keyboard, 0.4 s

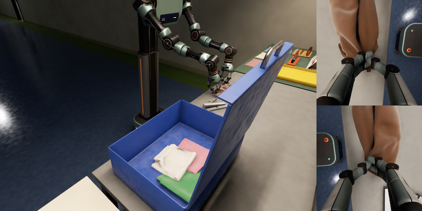R 400 617 1172, 25 96 15, 74 -9 -67, 0, tips 0 -4 147, 12 3 147, -12 8 147. L 513 619 1318, -10 97 -24, -74 9 67, 0, tips 0 0 144, 12 1 146, -12 0 146. Base. Camera 1458, 0 54 84, 100 0 0

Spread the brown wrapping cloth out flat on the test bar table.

R> thumb 0 18 -13 index 0 -15 -9 middle 0 -15 -9 L> f1
